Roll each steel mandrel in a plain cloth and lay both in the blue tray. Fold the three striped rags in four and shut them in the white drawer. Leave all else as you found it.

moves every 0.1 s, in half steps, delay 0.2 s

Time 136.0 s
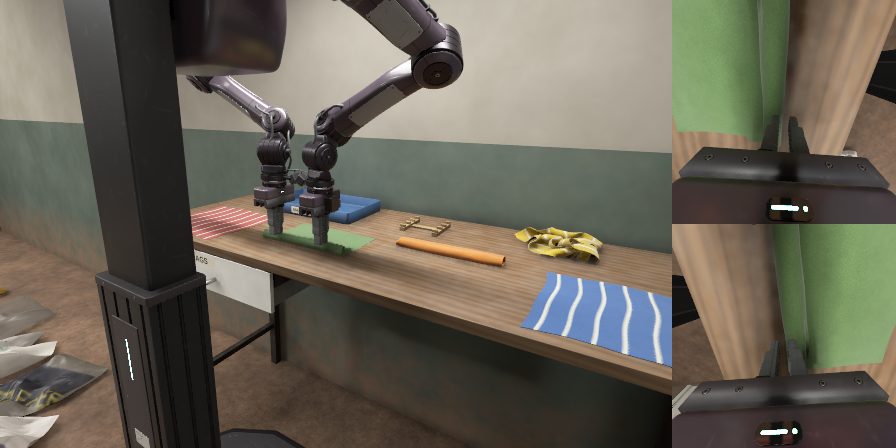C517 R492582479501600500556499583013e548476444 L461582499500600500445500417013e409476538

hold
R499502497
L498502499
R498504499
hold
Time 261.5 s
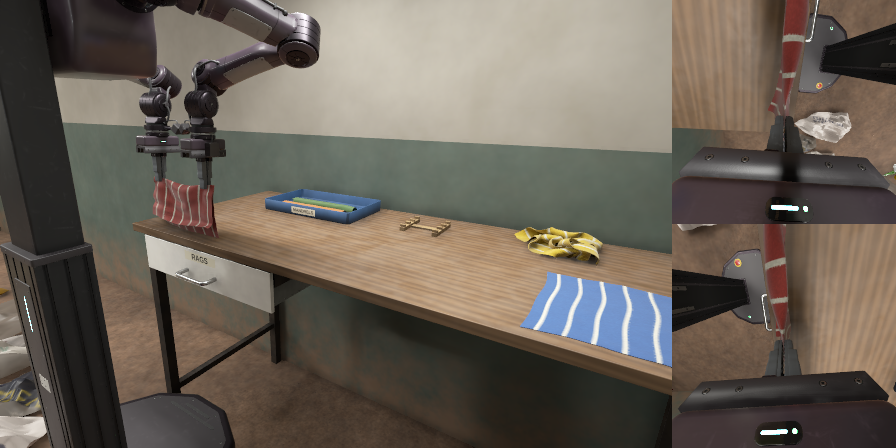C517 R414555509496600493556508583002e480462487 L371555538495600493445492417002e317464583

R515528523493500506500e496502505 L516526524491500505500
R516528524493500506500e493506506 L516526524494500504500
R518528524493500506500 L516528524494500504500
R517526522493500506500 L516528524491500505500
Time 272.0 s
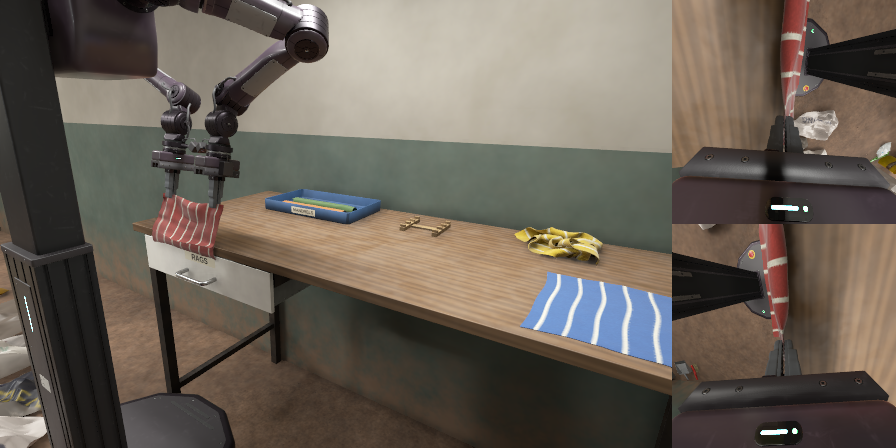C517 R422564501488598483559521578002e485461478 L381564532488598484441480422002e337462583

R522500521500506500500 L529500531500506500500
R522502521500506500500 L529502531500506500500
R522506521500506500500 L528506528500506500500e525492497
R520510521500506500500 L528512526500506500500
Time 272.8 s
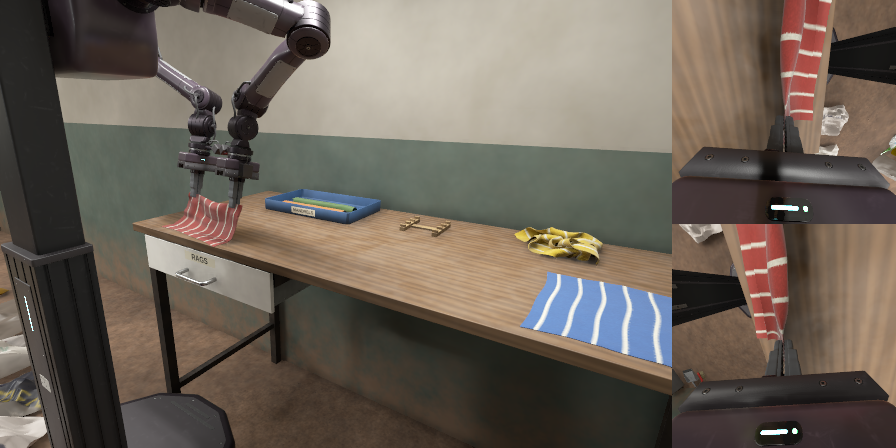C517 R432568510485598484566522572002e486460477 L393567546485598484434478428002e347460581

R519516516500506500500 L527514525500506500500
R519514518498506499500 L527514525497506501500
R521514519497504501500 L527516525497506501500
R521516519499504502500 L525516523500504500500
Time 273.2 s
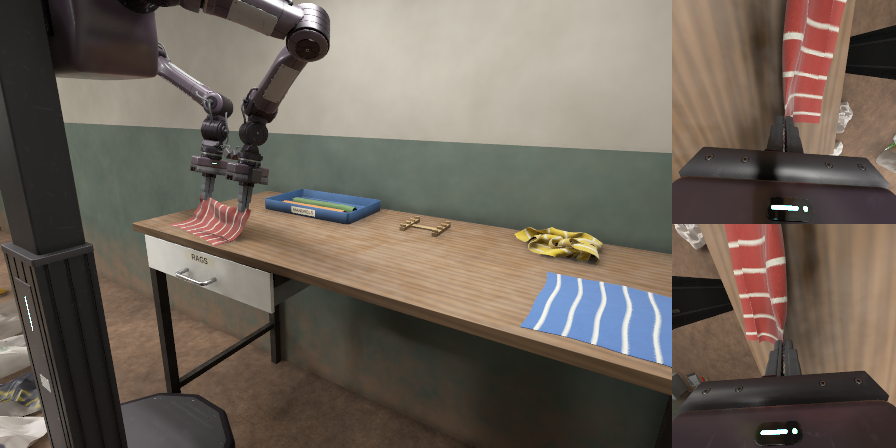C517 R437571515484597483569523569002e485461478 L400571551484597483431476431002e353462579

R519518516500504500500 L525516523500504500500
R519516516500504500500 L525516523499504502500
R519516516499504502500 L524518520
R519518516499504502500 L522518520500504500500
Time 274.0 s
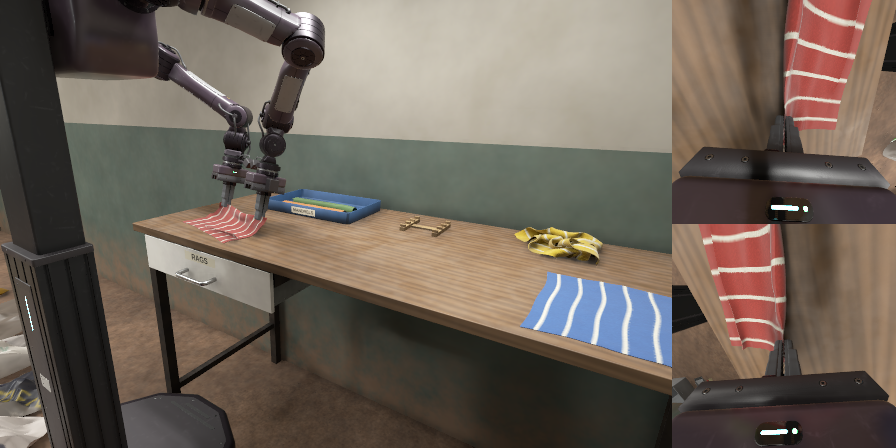C517 R447580523481596482572526564002e482465482 L412580562480596482428474435002e367467569

R518512514500502500500 L518514516
R513510511 L513510511
R510508508 L512506509500500500500
R506506507 L506504507
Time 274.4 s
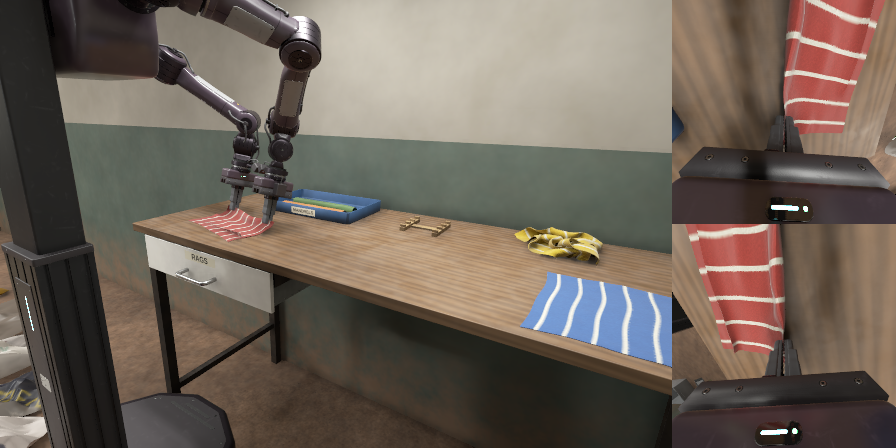C517 R451583526480596482572527564002e480466485 L416583565480596482427473437002e373470561

R503504503 L503502503
hold
R498498499
hold
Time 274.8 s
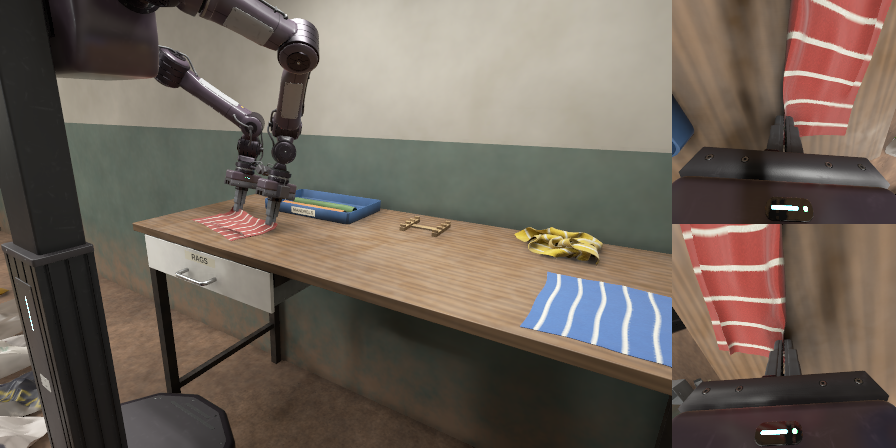C517 R452584527480596482572527564002e479466486 L418584567480596482428473437002e377472556

hold
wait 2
R498498499 L490496498
R497496501
hold
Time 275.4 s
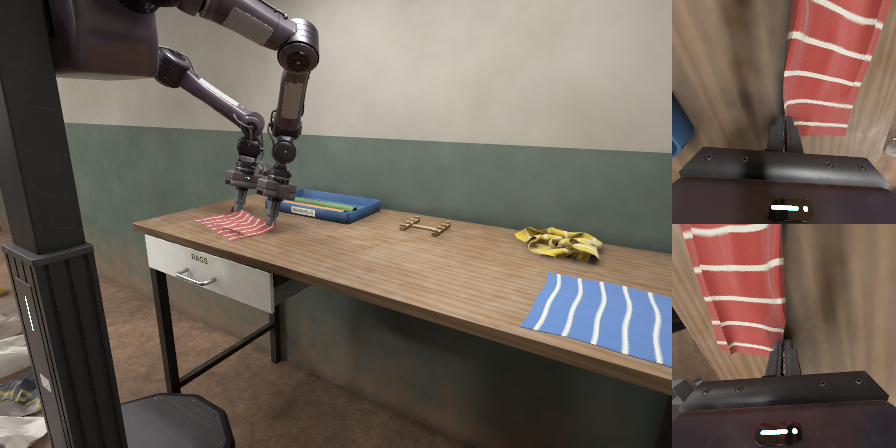C517 R452584527480596482572527564002e479466486 L418584567480596482427473437002e376471557

L493498497
hold
hold
R499500497499500502510 L494496498500500500510
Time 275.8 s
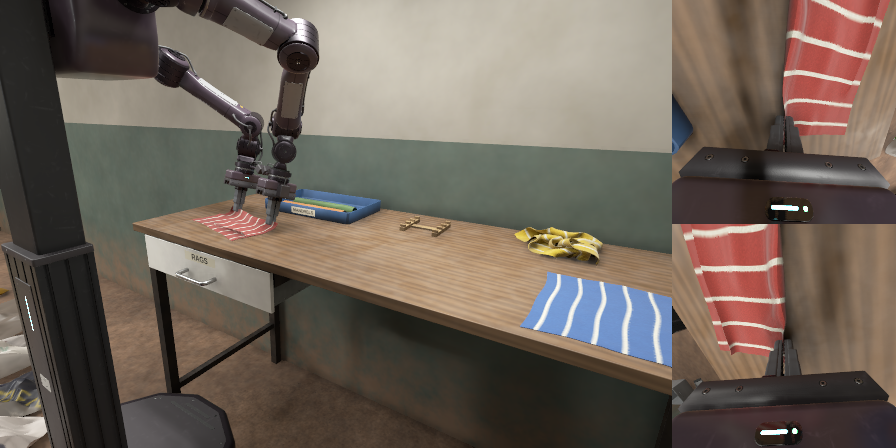C517 R452584528480596482572527564002e479466486 L417584567480596482427473437002e376471558

hold
hold
R496498499498502499508 L496498500498500499512
R497498501
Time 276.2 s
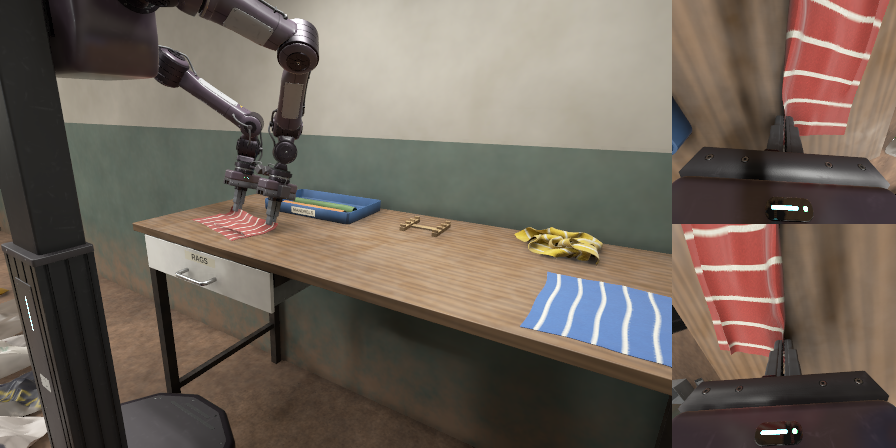C517 R452584527479596482572527564012e479466486 L418584567479596482428473437002e376471558

R499498502500500500500 L496496499500500500500
L496494499
R500496500503500497500 L498494499503500499500
R502494501504500495500 L498492499503500497500
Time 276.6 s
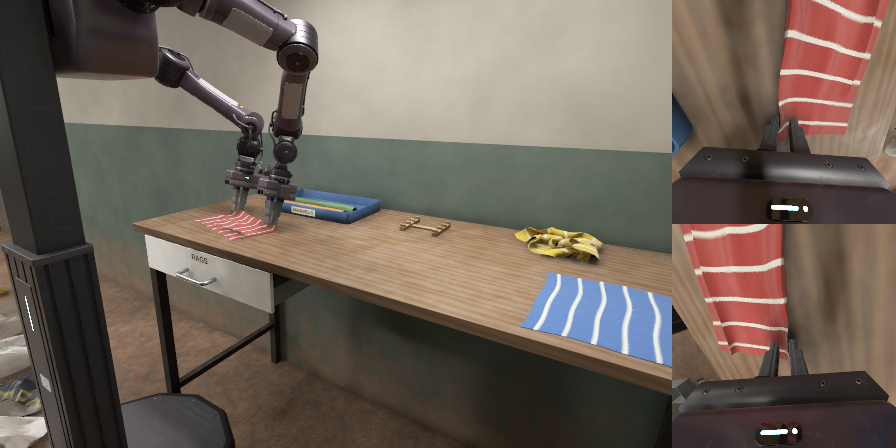C517 R452584528479596481573528563014e478466487 L418584567480596482428473437014e376472557

R501490503504500495503 L497490501504500495500
R499484502505500493500 L497486503505500493500
R501480503507500492500 L497482501506500490500
R503476503508500490500 L499474502509500488500
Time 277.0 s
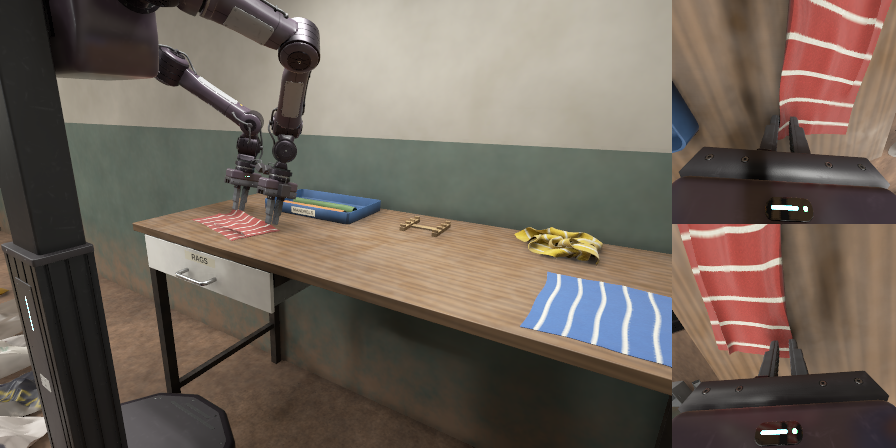C517 R453583528482597484573524564014e480465485 L419583568482597484427476436014e373469562

R501472503509500488503 L499470502511500489500
R500466500511500487500 L500466500511500487500
R500462500512500485503 L496462499511500487505e467468534
R494460498512498485500 L488462497511498487500
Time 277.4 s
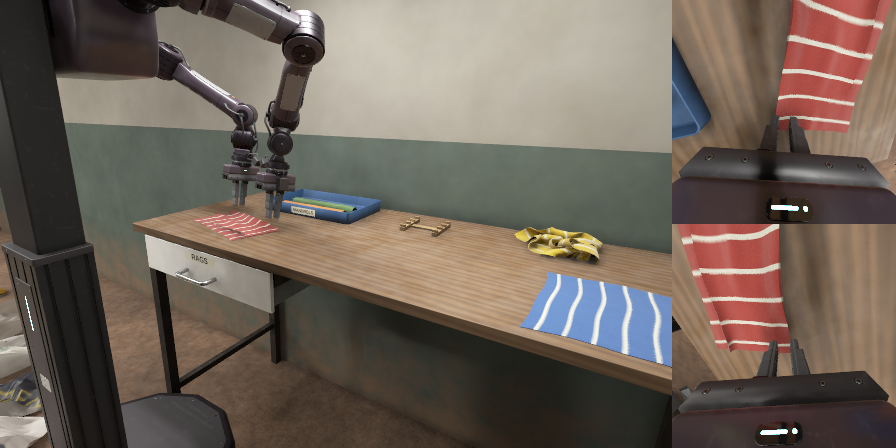C517 R454577529490599491575514565017e484461481 L419577568490599492425487435014e364464572

R490462494511496487506 L475464497510496487509
R484468492508494490500 L457468494508494490500
R478474489507490492504 L442472490507490492512
R474478485507488494500 L432478488507488494500
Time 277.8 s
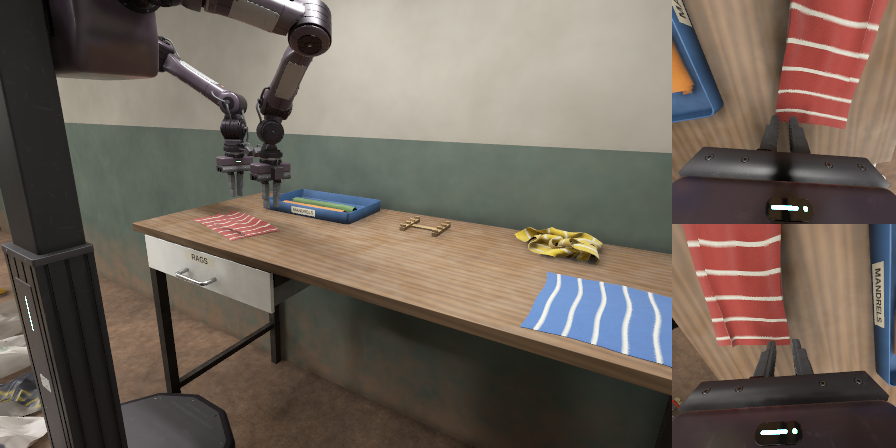C517 R453569528500600500574500567023e487457477 L416569568500600500426500433022e353457580

R471478482507488494503e502488501 L425480488507488494503
R470480484507488494500 L423480487507488494500
R472480485507488494504 L423480487506488496504
R472480483506486496500 L423480489506488496500e434484510
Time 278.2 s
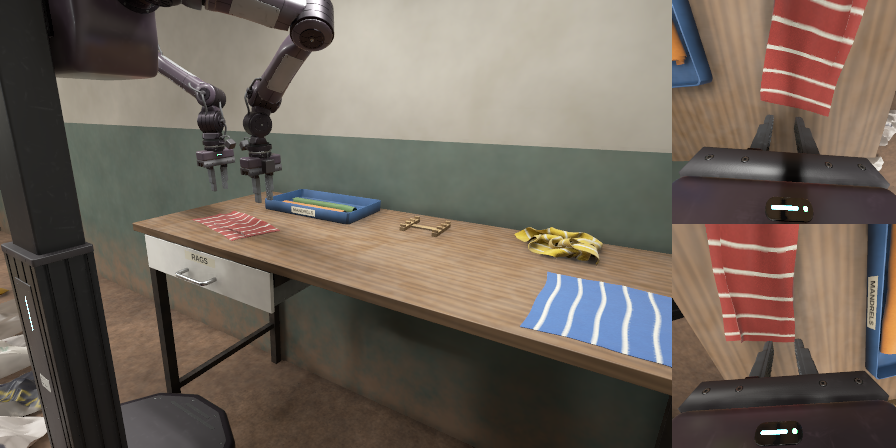C517 R448564525504600505568493573030e488454476 L401564566505600506432508427030e337454585

R472480483506486496500 L425480488504486495500e433484506
R474480485507488494500 L430482487504488495500e435486502
R477482487505490493500 L435484490506490496500
R482486491503492497500 L452486492506492496500
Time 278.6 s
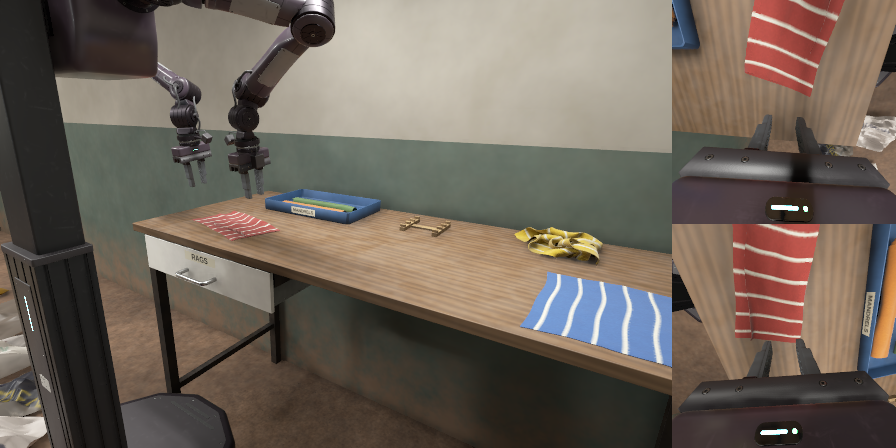C517 R442560522507599511560487579034e488453476 L385560563508599511441513421034e322451586

R488490493503494499500 L468492494503494499500
L486496497
R500500496 L496498499500500500500
hold
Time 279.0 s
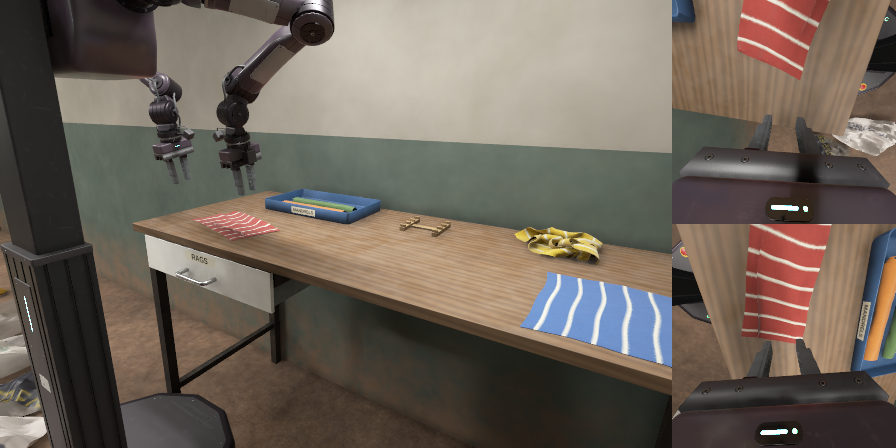C517 R438557520509599514555483582034e488453476 L375557562509599514445517418034e314450586

hold
hold
hold
L501500498
L504502500
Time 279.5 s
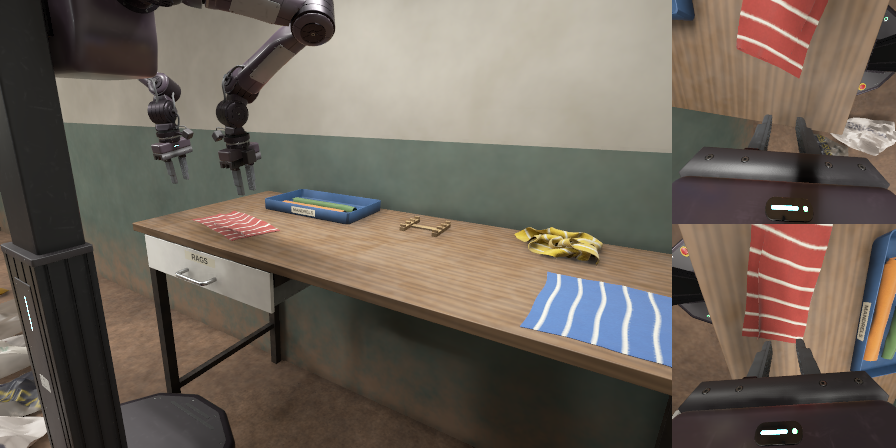C517 R438558520509599514555483582034e488453476 L375557562510599514445517418034e313450586

hold
hold
L499498497
hold
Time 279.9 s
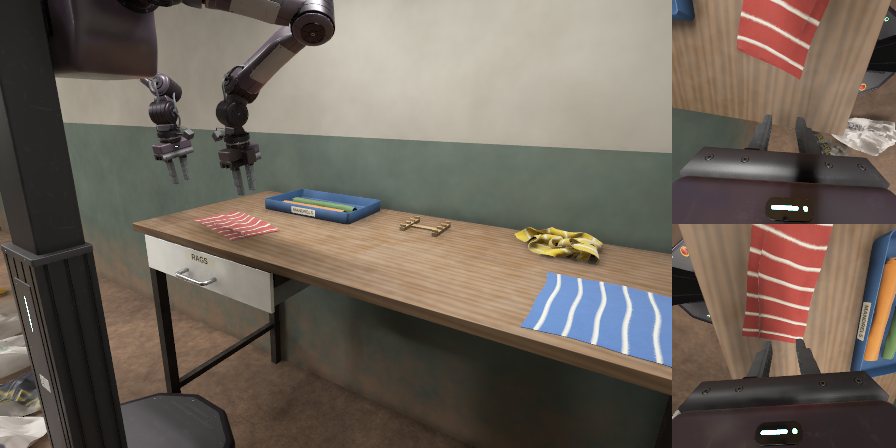C517 R438558520509599514555484582034e488453476 L376558562510599514445517418034e314450586

L499498497 B498499502
B488495508
B474489517
B462482525
B454478530
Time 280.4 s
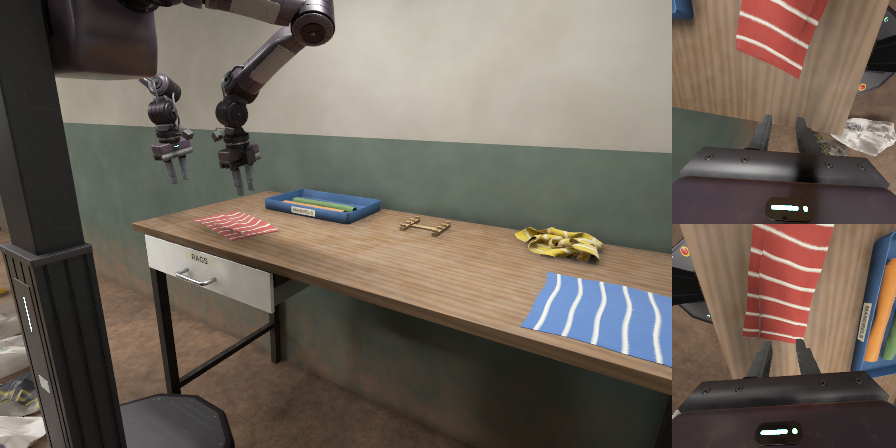C517 R437558519509599513554484583034e487453473 L374558560509599514446516417034e310450579

B450477532
B453479531
B461482526
B474487518
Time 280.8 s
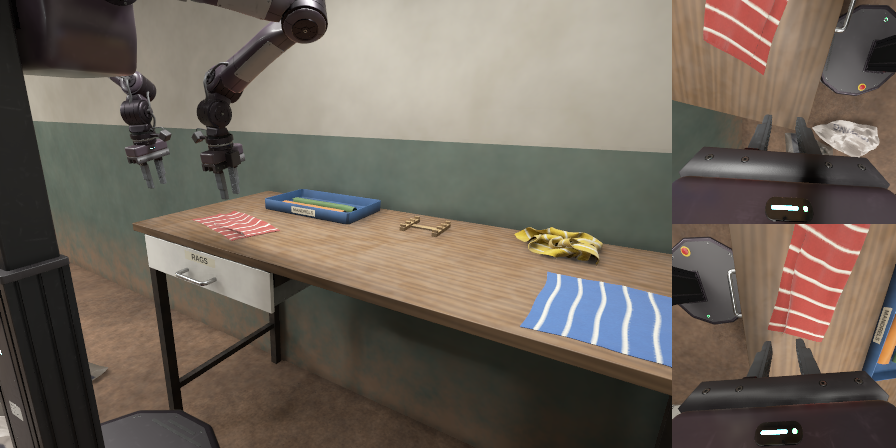C517 R428557501508599515546483587034e482453462 L362557536508598515454517413034e296450551

B489494508
R502502507
hold
hold
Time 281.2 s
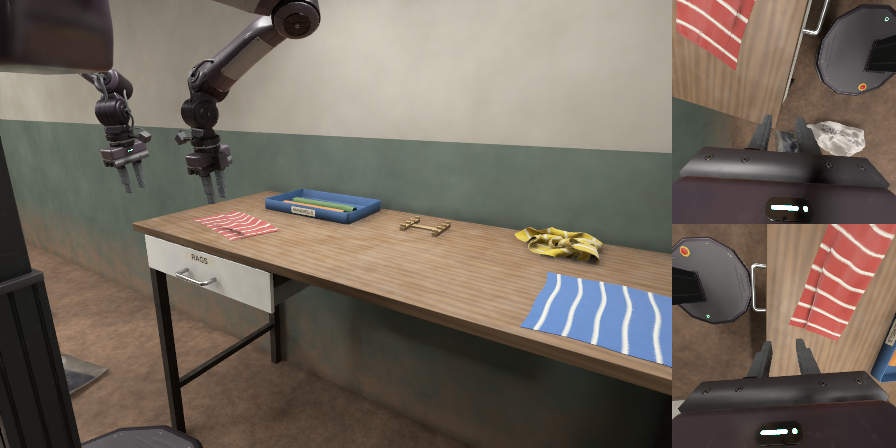C517 R426557494507599516542483589034e481453459 L358557525507598516458517411034e293450541

hold
hold
hold
hold
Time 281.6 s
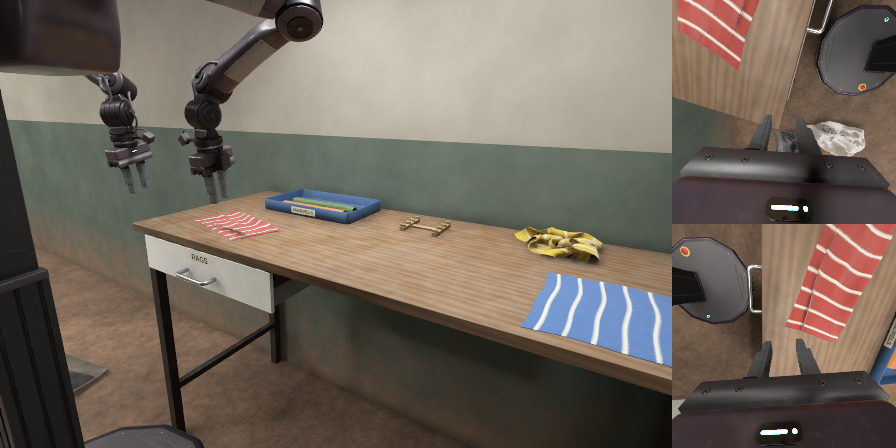C517 R425558496507599515542484589034e482453459 L358558527507599515458517411034e293450541

hold
hold
R493506495503502499503
R486512486508504497504
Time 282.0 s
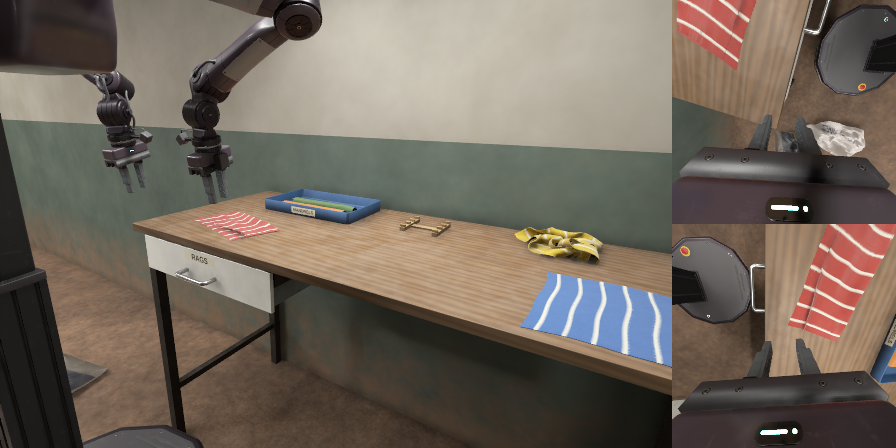C517 R426558495507599515542483589034e481453459 L358558527507599515458517411034e293450541

R479524477512506492500
R471538469517508490506
R468546468519510490500
R466548467520510488500
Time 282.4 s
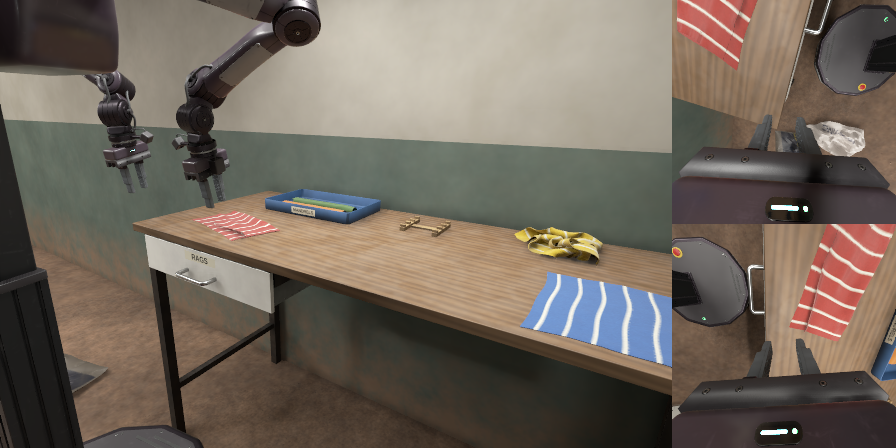C517 R422562492511597521544476586040e478460461 L358558527507599515458517411034e293450541

R465548469520510487500
R464548471521510489500
R466550478521508489500e443558520
R467554487520506487500e435558524
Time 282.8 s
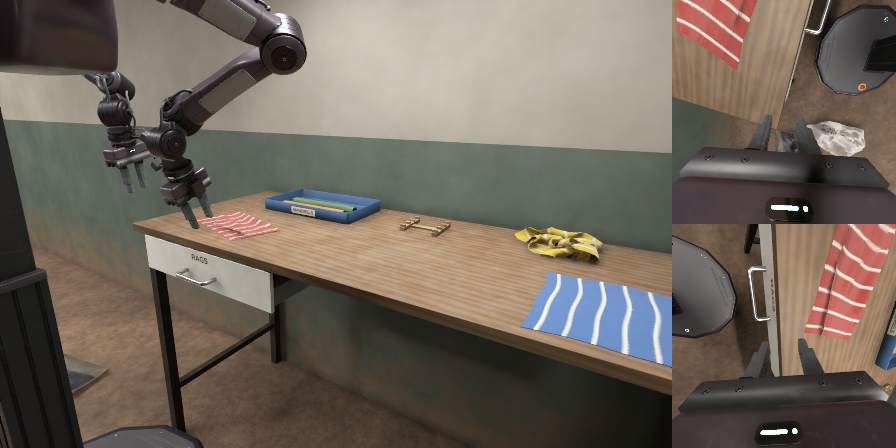C517 R415573485522591534548459578040e469474464 L358558527507599515458517411034e293450541

R467558498520502487500
R469560503520500488500
R469560507520500488500
R467558506518500486500
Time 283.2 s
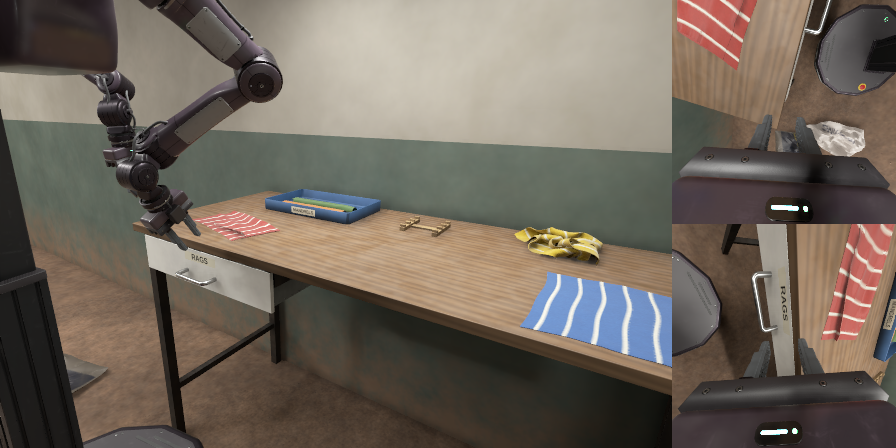C517 R408584483531584545546445570040e457484467 L357558527507599515458517411034e293450541

R468556505518500488500
R473550504517500490500
R479536505514500493500
R487522501508498497500
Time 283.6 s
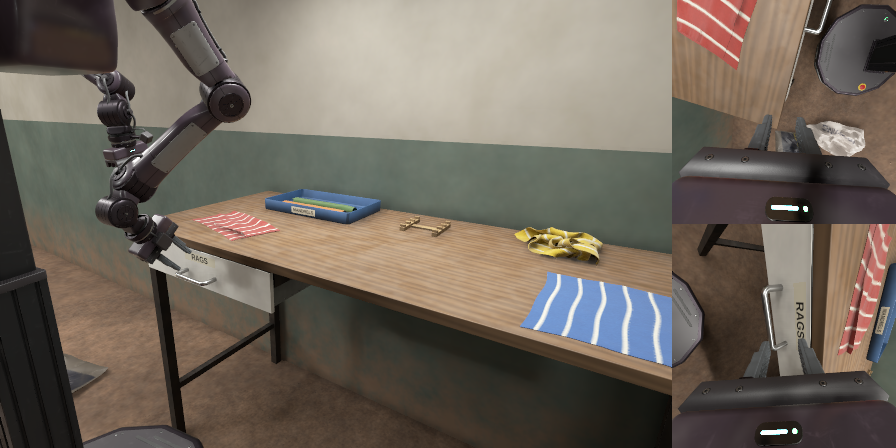C517 R401599485539571558540430559040e434497467 L357558527507599515458517411034e293450541

R496510500503498499500
hold
hold
R501500496
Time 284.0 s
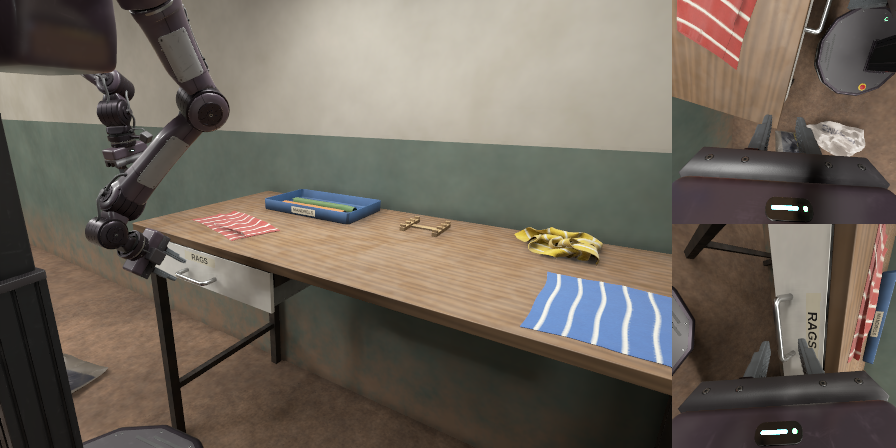C517 R398603486541567562537426556040e429499466 L357558527507599515458517411034e293450541

R501500498500500500494
R502504501497500501500
R505510504497500503488
R509518510494502504500
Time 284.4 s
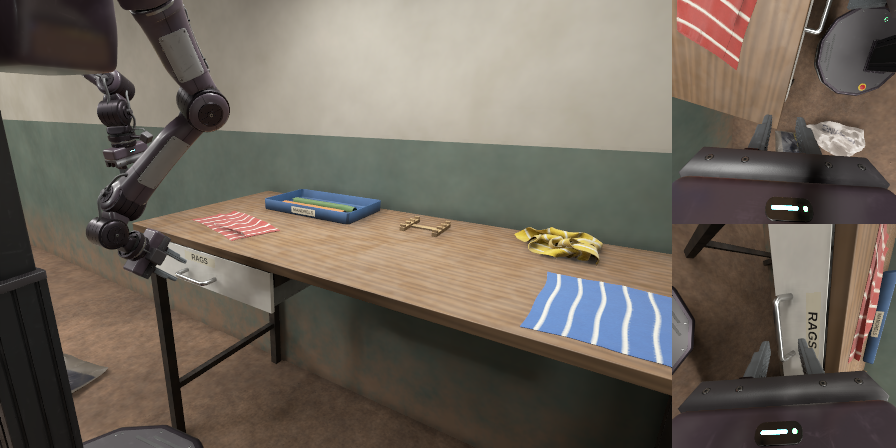C517 R398604486541568561537426556040e429498467 L357558527507599515458517411034e293450541

R512524513491502505500
R513528516491500507500
R513528516491500507500
R512524513494500504500
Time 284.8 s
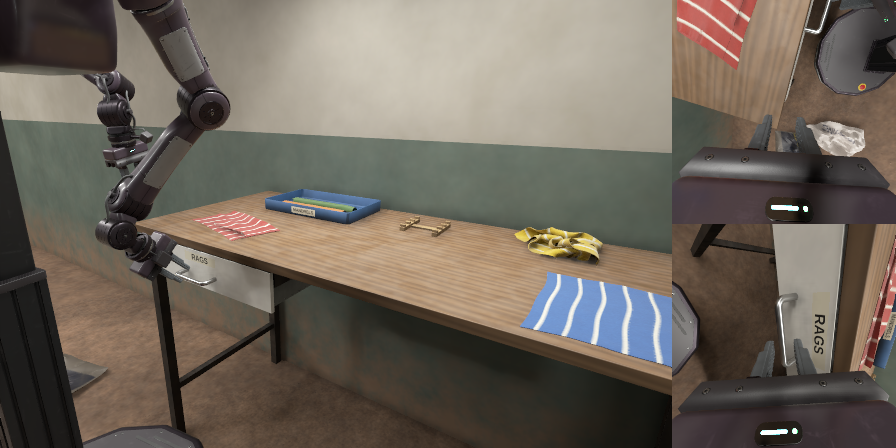C517 R400609489539573557541431560028e429497468 L357558527507599515458517411034e293450541

R510522513497500503500
R511520511497500503500
R511516511497500503500
R508512507e505502498
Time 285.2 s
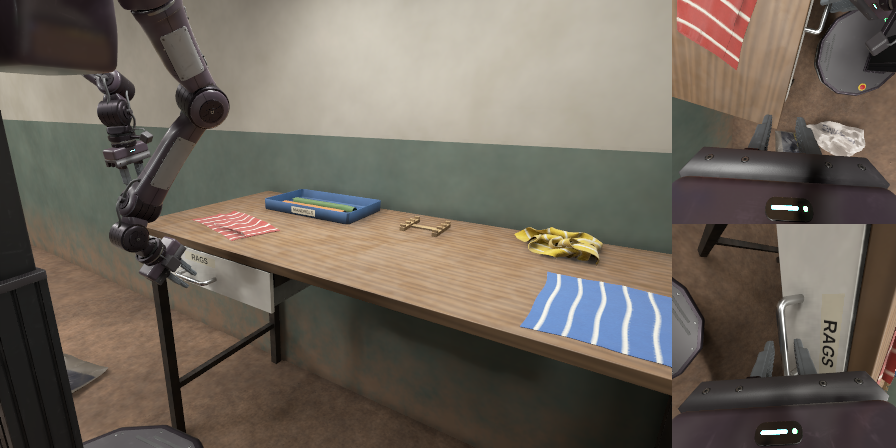C517 R403614493537576554542435563028e428497469 L357558527507599515458517411034e293450541

R505508504
hold
hold
hold
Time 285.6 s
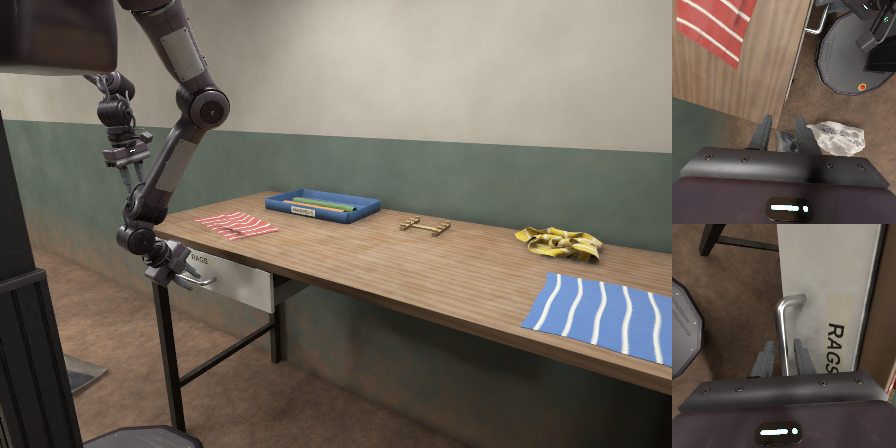C517 R404616494536576553543435563028e429497468 L357558527507599515458517411034e293450541

hold
hold
R503498499
hold
R503500497
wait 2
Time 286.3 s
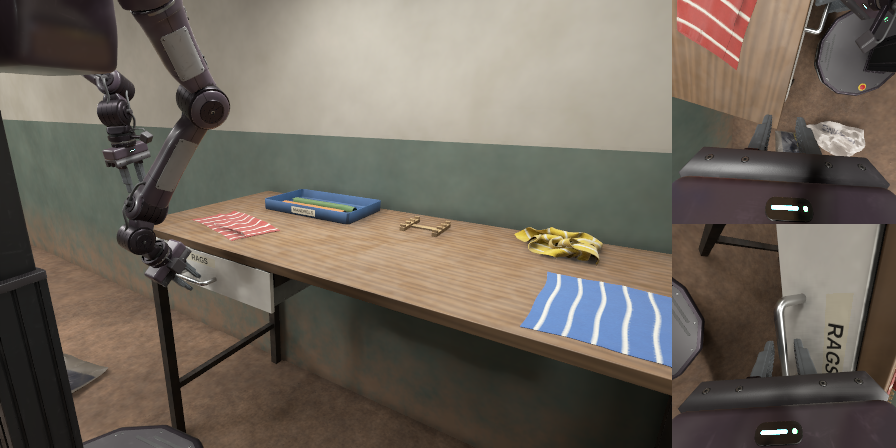C517 R404616494536576553543435563028e429497468 L357558527507599515458517411034e293450541

R501498498500500500472
hold
hold
hold
hold
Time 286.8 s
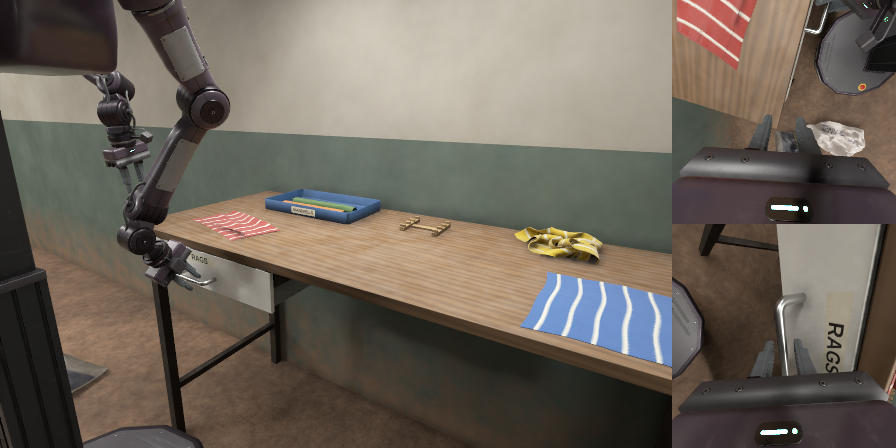C517 R404616494536576553543436563016e429497468 L357558527507599515458517411034e293450541

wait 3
R499500497
R498500495499500502500
R495500491e509502493
R492500488e513504490
R489500485499500504500
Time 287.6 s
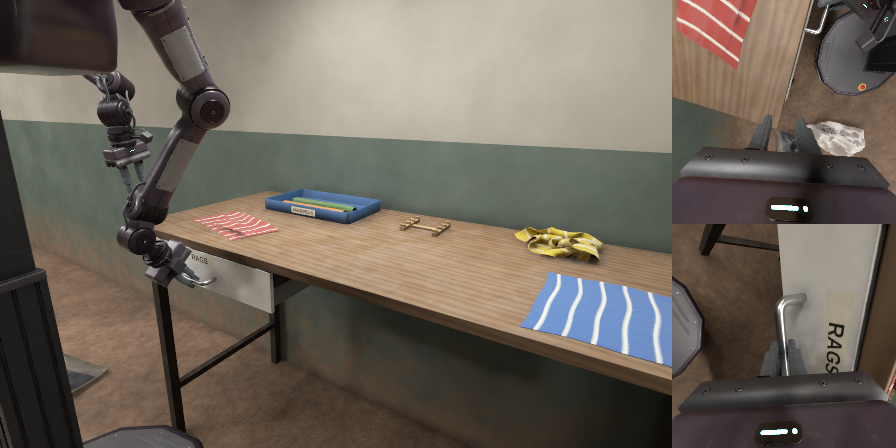C517 R404616494536577553542436564012e430497468 L357558527507599515458517411034e293450541

R486500482497500503500 L500498496
R483500478
R481498473
R479498472496500505500
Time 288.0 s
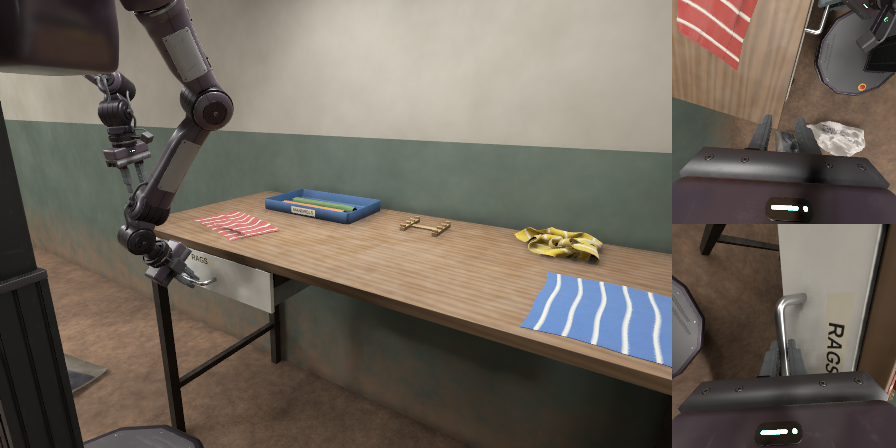C517 R404616494536577553542436564012e431498467 L358558527507599515458517411034e293450541

R481498473
R482498476
R480498475496500505500
R481498477
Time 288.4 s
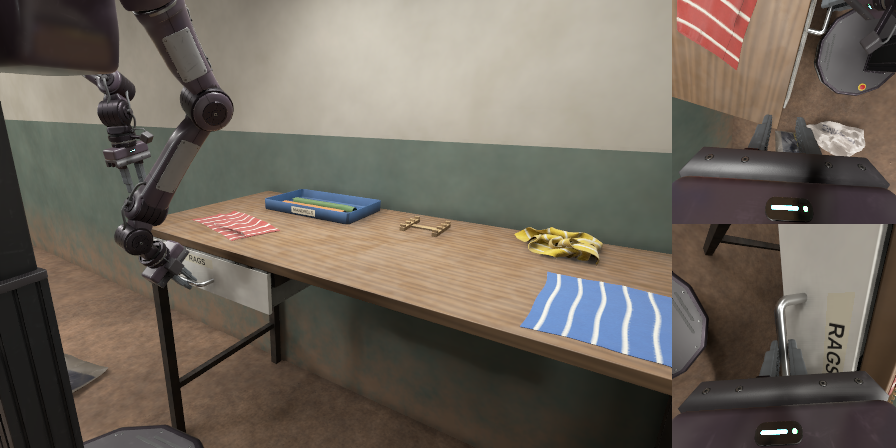C517 R403616492536577552543437564012e431498467 L357558527507599515458517411034e293450541

hold
hold
R482498480
R480498475496500505500
R476498469493500506500
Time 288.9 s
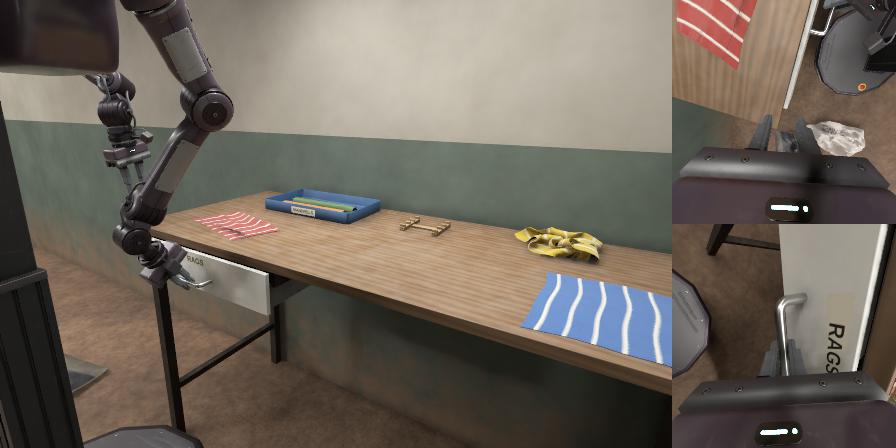C517 R402616491535578552543438565012e431498467 L358558527507599515458517411034e293450541

R473498466493500508500
R470498460492500510500
R467498459492500510500
R467498459492500510500
